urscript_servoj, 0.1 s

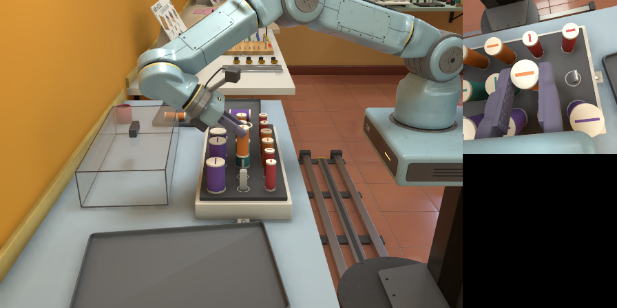R joints -16 65 15 54 -44 141 -27, 539 265 162, -80 1 -60, 0 100 2, 24. Torso joints 523. Base. Camera 546 1113 514, 1 -90 -43, -100 -1 0
servoj([-0.2861, 1.1309, 0.2674, 0.9476, -0.7710, 2.4554, -0.4667])
rq_move(169)
set_torso([0.523])
set_base([0.000, 0.000, 0.0000])

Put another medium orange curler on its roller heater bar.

servoj([-0.2862, 1.1504, 0.2632, 0.9525, -0.7374, 2.4086, -0.4486])
rq_move(203)
set_base([0.000, 0.000, -0.0001])
